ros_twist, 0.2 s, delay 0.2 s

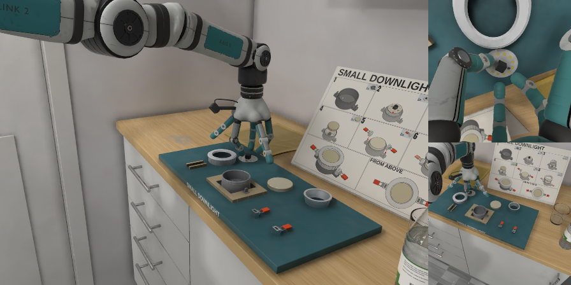R 742 318 48, 0 0 -100, 95 30 0, 35, tips 0 -26 146, 113 -37 129, 15 20 147, -15 21 146, -113 -37 129. Camera 305 -540 426, 34 87 -35, 93 -36 1

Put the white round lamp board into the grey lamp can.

twist: {linear: {x: 0.000, y: 0.000, z: 0.000}, angular: {x: 0.00, y: 0.00, z: 0.00}}
gripper: {position: 0.035}
thumb: {thumb_x: 0.000, thumb_y: 0.000, thumb_z: 0.000}
index: {index_x: 0.000, index_y: 0.000, index_z: 0.000}
middle: {middle_x: 0.000, middle_y: 0.000, middle_z: 0.000}
ring: {ring_x: 0.000, ring_y: 0.000, ring_z: 0.000}
little: {little_x: 0.000, little_y: 0.000, little_z: 0.000}
